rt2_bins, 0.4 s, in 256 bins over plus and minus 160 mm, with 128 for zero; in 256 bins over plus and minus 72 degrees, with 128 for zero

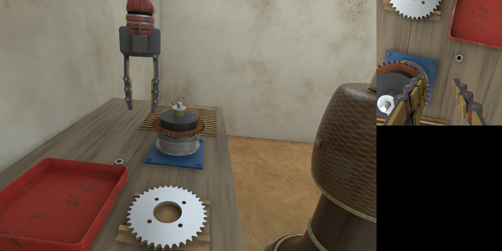R 723 256 179, 0 1 -100, 91 41 1, 46. Camera 465 744 356, 23 -89 -40, -96 -28 6

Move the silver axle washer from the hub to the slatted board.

0 81 80 151 128 128 145 156
